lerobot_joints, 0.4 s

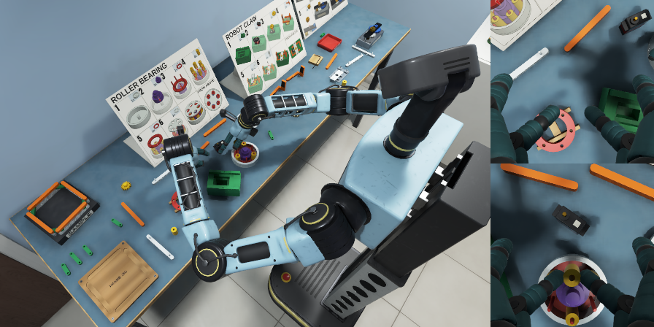R joints 52 10 -61 86 -145 87 -50, 544 23 83, 37 13 -92, 34 -94 1, 112, tips 19 -66 131, 19 66 131, -19 14 129, -19 -15 129. L joints 45 43 -38 95 62 -84 82, 570 214 131, 31 -27 -91, -66 -76 0, 112, tips 19 66 131, 19 -66 131, -19 -21 131, -19 21 131. Torso joints 699. Base. Camera 40 538 1030, 35 -41 -84, -76 -65 0
{"right_j1.pos": 52.3, "right_j2.pos": 9.6, "right_j3.pos": -61.1, "right_j4.pos": 85.5, "right_j5.pos": -145.4, "right_j6.pos": 86.6, "right_j7.pos": -50.4, "right_grip.pos": 100, "right_thumb_x.pos": 18.6, "right_thumb_y.pos": -65.6, "right_thumb_z.pos": 130.7, "right_index_x.pos": 18.6, "right_index_y.pos": 66.3, "right_index_z.pos": 130.9, "right_middle_x.pos": -18.6, "right_middle_y.pos": 14.5, "right_middle_z.pos": 129.4, "right_ring_x.pos": -18.6, "right_ring_y.pos": -15.5, "right_ring_z.pos": 129.4, "left_j1.pos": 45.4, "left_j2.pos": 42.7, "left_j3.pos": -38.2, "left_j4.pos": 95.0, "left_j5.pos": 62.2, "left_j6.pos": -83.8, "left_j7.pos": 81.8, "left_grip.pos": 100, "left_thumb_x.pos": 18.6, "left_thumb_y.pos": 66.3, "left_thumb_z.pos": 130.9, "left_index_x.pos": 18.6, "left_index_y.pos": -65.7, "left_index_z.pos": 130.9, "left_middle_x.pos": -18.6, "left_middle_y.pos": -21.1, "left_middle_z.pos": 131.0, "left_ring_x.pos": -18.6, "left_ring_y.pos": 21.2, "left_ring_z.pos": 130.9, "t1.pos": 699.2, "forward.pos": 0.0, "left.pos": 0.0, "turn_left.pos": 0.0}

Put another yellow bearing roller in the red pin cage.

{"right_j1.pos": 51.4, "right_j2.pos": 9.7, "right_j3.pos": -61.9, "right_j4.pos": 84.8, "right_j5.pos": -146.0, "right_j6.pos": 85.1, "right_j7.pos": -50.4, "right_grip.pos": 100, "right_thumb_x.pos": 18.6, "right_thumb_y.pos": -65.7, "right_thumb_z.pos": 130.7, "right_index_x.pos": 18.6, "right_index_y.pos": 66.2, "right_index_z.pos": 131.0, "right_middle_x.pos": -18.6, "right_middle_y.pos": 1.1, "right_middle_z.pos": 124.0, "right_ring_x.pos": -18.6, "right_ring_y.pos": -2.6, "right_ring_z.pos": 124.4, "left_j1.pos": 45.4, "left_j2.pos": 42.8, "left_j3.pos": -38.2, "left_j4.pos": 95.0, "left_j5.pos": 62.2, "left_j6.pos": -83.8, "left_j7.pos": 81.8, "left_grip.pos": 100, "left_thumb_x.pos": 18.6, "left_thumb_y.pos": 66.3, "left_thumb_z.pos": 130.9, "left_index_x.pos": 18.6, "left_index_y.pos": -65.3, "left_index_z.pos": 131.3, "left_middle_x.pos": -18.6, "left_middle_y.pos": -21.7, "left_middle_z.pos": 131.1, "left_ring_x.pos": -18.6, "left_ring_y.pos": 21.1, "left_ring_z.pos": 130.9, "t1.pos": 699.2, "forward.pos": 0.0, "left.pos": -0.2, "turn_left.pos": 0.0}
